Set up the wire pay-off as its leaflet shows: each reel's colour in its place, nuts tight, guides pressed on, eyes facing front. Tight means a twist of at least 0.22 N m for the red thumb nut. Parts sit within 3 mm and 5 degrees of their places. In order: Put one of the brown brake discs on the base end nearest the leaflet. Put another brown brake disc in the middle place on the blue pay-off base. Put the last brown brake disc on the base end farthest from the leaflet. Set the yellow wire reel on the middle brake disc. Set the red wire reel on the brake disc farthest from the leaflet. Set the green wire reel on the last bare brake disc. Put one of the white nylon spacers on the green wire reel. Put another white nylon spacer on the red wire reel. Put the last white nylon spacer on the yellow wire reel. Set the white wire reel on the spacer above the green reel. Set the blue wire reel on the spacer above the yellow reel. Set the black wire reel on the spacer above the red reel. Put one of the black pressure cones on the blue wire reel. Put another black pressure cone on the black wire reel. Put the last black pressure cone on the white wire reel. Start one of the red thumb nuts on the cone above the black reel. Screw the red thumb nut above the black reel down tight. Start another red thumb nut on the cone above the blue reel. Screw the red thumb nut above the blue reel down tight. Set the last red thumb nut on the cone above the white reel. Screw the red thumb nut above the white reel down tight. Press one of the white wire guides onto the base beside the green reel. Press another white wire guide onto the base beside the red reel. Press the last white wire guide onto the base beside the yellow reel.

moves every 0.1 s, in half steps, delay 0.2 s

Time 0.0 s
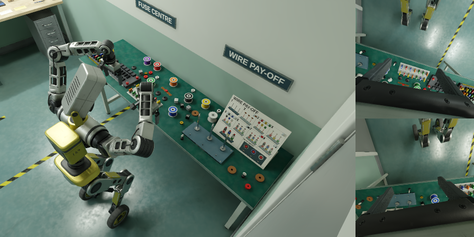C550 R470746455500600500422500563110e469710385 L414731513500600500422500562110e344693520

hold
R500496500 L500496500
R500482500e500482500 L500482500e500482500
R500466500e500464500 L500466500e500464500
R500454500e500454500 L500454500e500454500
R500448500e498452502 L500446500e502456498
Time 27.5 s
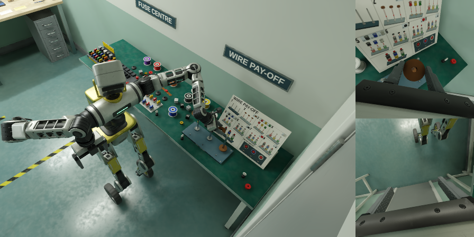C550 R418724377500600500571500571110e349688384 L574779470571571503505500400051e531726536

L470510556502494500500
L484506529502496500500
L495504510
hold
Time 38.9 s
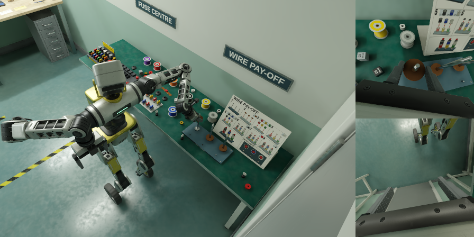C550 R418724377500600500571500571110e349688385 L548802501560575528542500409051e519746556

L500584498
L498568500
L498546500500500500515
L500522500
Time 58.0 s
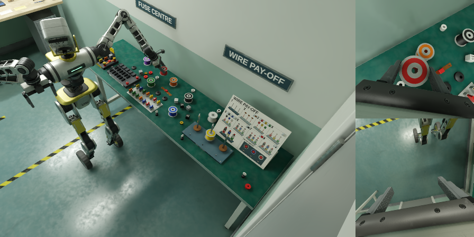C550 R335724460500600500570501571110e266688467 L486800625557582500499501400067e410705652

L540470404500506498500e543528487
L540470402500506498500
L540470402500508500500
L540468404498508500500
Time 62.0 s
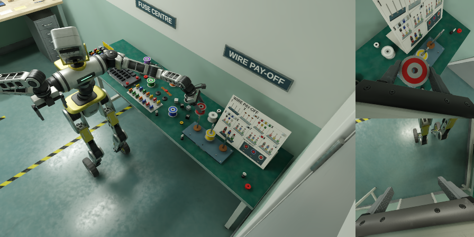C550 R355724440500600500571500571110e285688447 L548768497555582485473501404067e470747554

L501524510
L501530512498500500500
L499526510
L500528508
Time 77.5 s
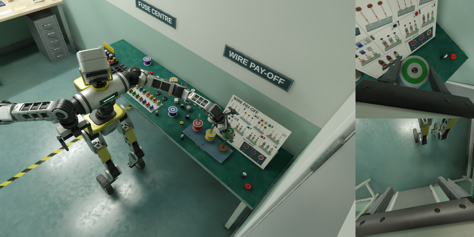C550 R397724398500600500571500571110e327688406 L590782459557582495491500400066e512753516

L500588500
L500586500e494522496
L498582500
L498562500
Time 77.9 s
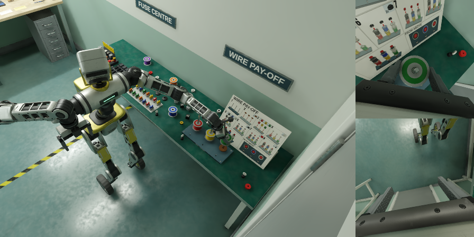C550 R397724398500600500571500571110e327688406 L590801460557582495491500400066e510759516

L498544500500500500514
L500518500
hold
hold
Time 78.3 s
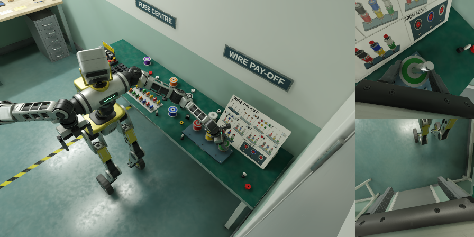C550 R397724398500600500571500571110e327688406 L590813459557582495491500400080e509762514

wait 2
L494472502
L488442501500500500492
L490414501
L494400500
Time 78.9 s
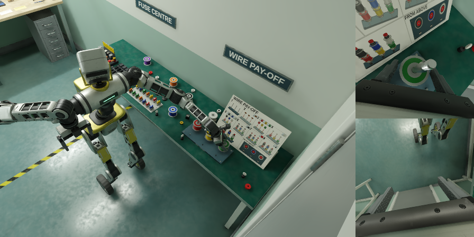C550 R397724398500600500571500571110e327688406 L589809460557582495491500400080e510761517

L498392502500500502492
L500392508502502502500
L503394520500504500492
L502400534500506500500
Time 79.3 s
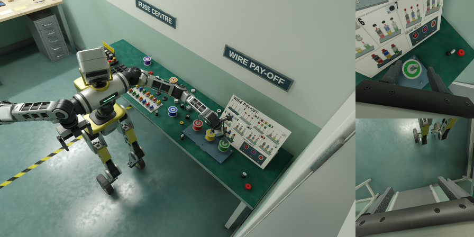C550 R397724398500600500571500571110e327688406 L588788460557582495491500400064e512752519

L502414556500508500492
L505428572500512500500
L506448589500516500500
L506466599500518500500
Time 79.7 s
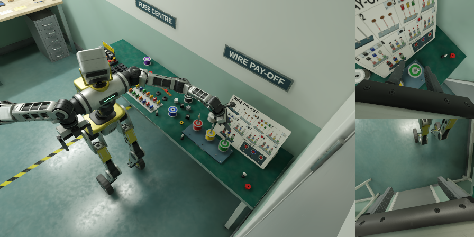C550 R397724398500600500571500571110e327688406 L588768469557582492486500401048e514746529

L505484605500518500500
L505494605500518500500
L505500607500520502500
L505500607500520502500
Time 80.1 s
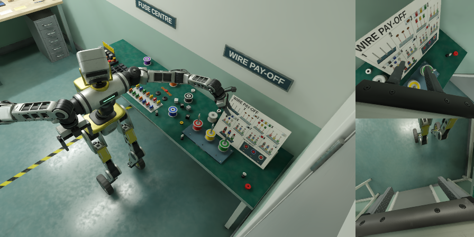C550 R397724398500600500571500571110e327688406 L590761493555582484471500404048e512744549

L503500606500518500500
L504502604500518500500
L504508604500518500500
L505520605500518500500
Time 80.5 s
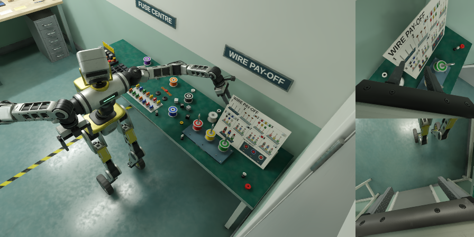C550 R397724398500600500571500571110e327688406 L591761513552582477460500409048e506741566

L504540596502518500500
L503556586500516500500
L502576570500512500500
L503590552500508500500
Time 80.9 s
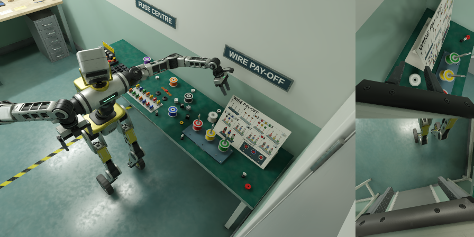C550 R397724398500600500571500571110e327688406 L592767535549582470448500415048e498737577

L502602530
L501606516500502500500
L498610506
L498610502
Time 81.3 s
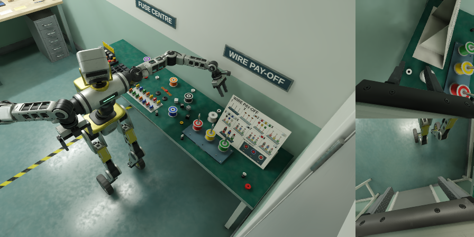C550 R397724398500600500571500571110e327688406 L593787545547582467443500418048e497737579

L500608500
L500604500
L498584500
L498560500
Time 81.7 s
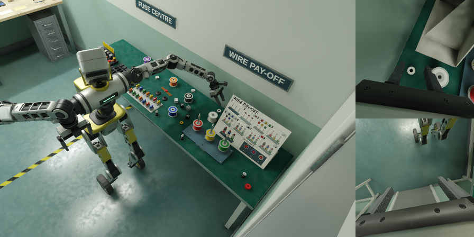C550 R397724398500600500571500571110e327688406 L592810545547582467443500418048e499745575

L500530500
L500510500
L500500500
hold
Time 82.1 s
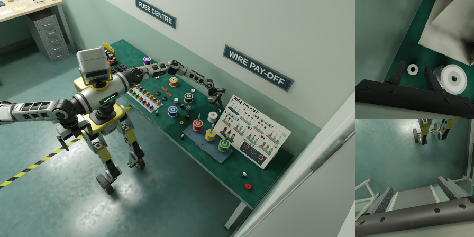C550 R397724398500600500571500571110e327688406 L592821545547582467443500418048e500749573

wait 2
L500512500
L500526500500502500500
L500532500
L500526502
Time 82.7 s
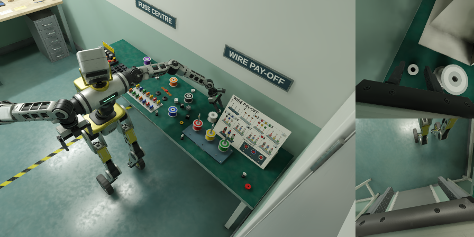C550 R397724398500600500571500571110e327688406 L592823545547582467443500418048e500751572

L500514502
L500506500
hold
L500500500500500500460
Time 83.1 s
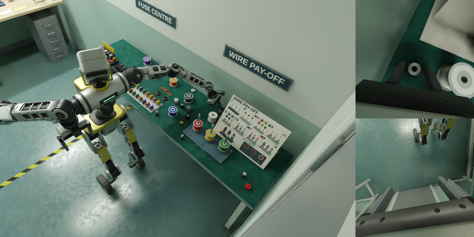C550 R397724398500600500571500571110e327688406 L592827545547582467442500418048e501754570

L500498500500500500460
L500498500500500500469
L500500500
hold
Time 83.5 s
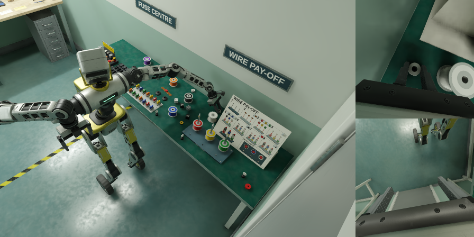C550 R397724398500600500571500571110e327688406 L592828545547582467442500418029e501754570

hold
L498474496
L495446488500498500500
L484426467500496500500
L471424446500496502500
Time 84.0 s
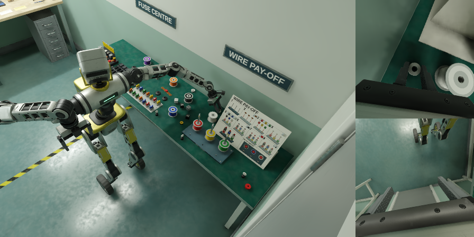C550 R397724398500600500571500571110e327688406 L591820543547582468443500418029e500749573

L466422436500496502500
L466424432500494500500
L466424430500494500500
L466424432498494500500
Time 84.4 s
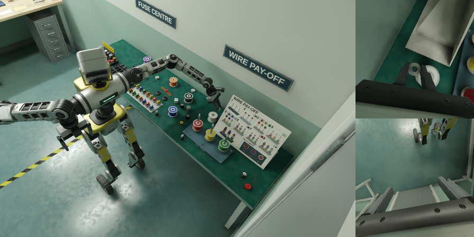C550 R397724398500600500571501571110e328688406 L585806531548582469446501416029e497738579

L466424432498494500500
L468426428500492502500
L475430422500490502500
L481438417500488500500
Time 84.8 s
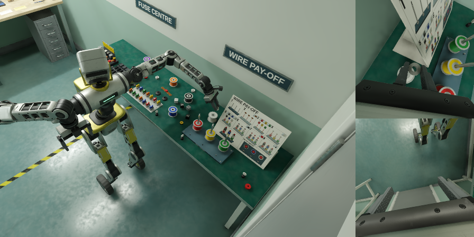C550 R397724398500600500571501571110e328688406 L578789517550582472450500413029e496736579

L492450411500486500500
L502460406500484500500
L514472401500480500500e550544401
L524484399500476500500
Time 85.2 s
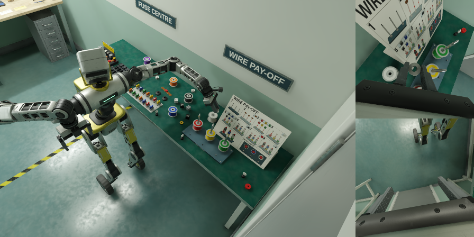C550 R397724398500600499571501571110e327688406 L576777495552582478461500408029e504745567

L532498400500476500500
L536508402500476500500
L540514404500476498500
L542516410500476498500
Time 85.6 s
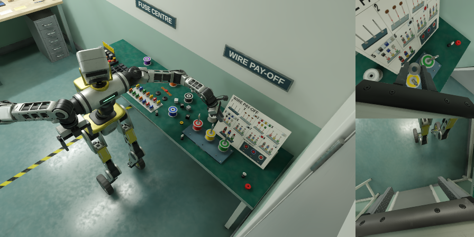C550 R397724398500600499571501571110e327688405 L582776476555583486476500403029e513751541

L535516428500480498500
L525512449500486498500
L514508475
L506502494500498500500
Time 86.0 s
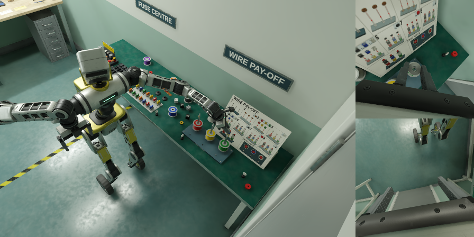C550 R397724398500600500571500571110e327688405 L589779459557582495491500400029e513749518

L502502502
hold
hold
hold
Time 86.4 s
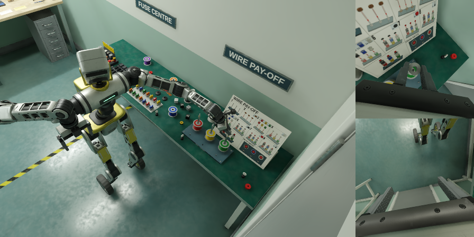C550 R397724398500600500571500571110e327688406 L589779459557582496492501400029e513749516

L498514502498500500500
L498530502
L500538502
L500540500
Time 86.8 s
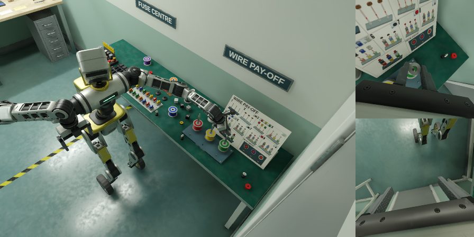C550 R397724398500600500571500571110e327688405 L589782460557582495492500400029e512751517

L500552500
L500566500
L500576500
L500576498
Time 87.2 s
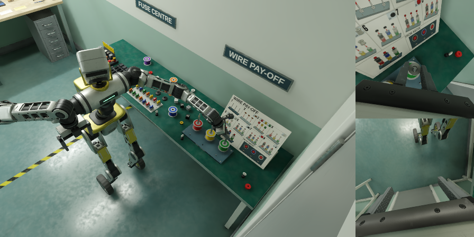C550 R397724398500600500571500571110e327688405 L589794460557582495492500400029e511755517

L500560498
L500540500500500500514
L500518500
hold
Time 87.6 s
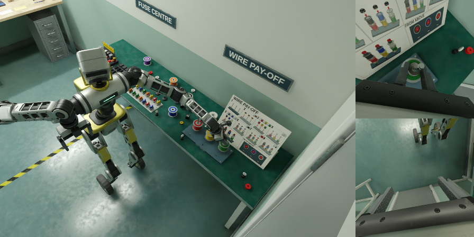C550 R397724398500600500571500571110e327688405 L589807460557582495492500400041e510760516

hold
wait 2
L494472500
L490442501500500498504
L492414501
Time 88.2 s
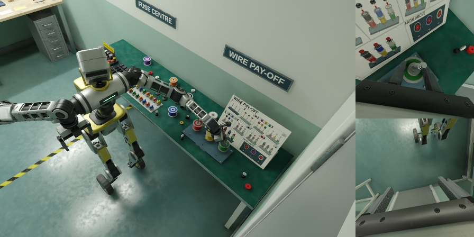C550 R397724398500600500571500571110e327688405 L589807459557582495492500400043e510759517

L494402504
L495394510
L493398522
L487410543
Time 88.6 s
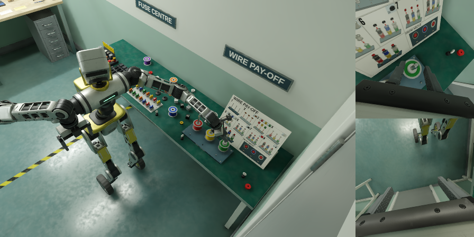C550 R397724398500600500571500571110e327688405 L587788460558581495491500400047e512753520

L480430567
L475466587
L470498598
L470522600
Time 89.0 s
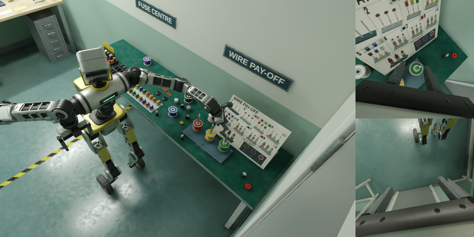C550 R397724398500600500571500571110e327688405 L584770471558581495491500400047e514749534

L470536598
L470544596
L470544596
L470542596
